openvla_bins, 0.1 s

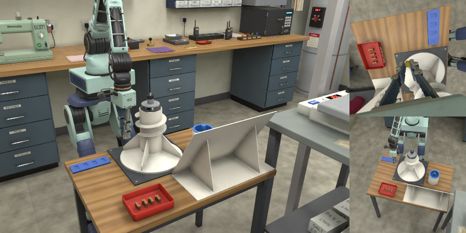R -198 65 1201, -1 92 38, -62 -31 72, 16. Base. Camera 737, 1 -92 -40

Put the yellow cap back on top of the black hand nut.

135 111 131 128 121 125 0 128 128 128
